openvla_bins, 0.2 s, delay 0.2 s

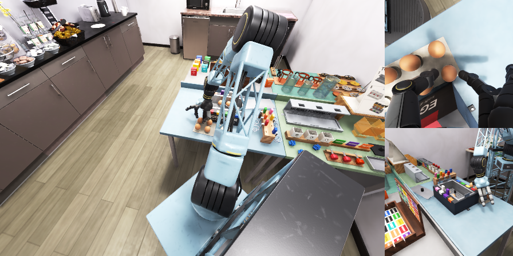R 62 -72 1054, -20 73 66, -69 -58 43, 45, tips 0 -36 176, 30 124 157, 0 33 178, -30 124 157. Camera 1583, 0 -64 -77

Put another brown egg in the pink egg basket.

128 128 128 128 128 128 55 128 130 128 128 128 128 128 126 128 128 128 128
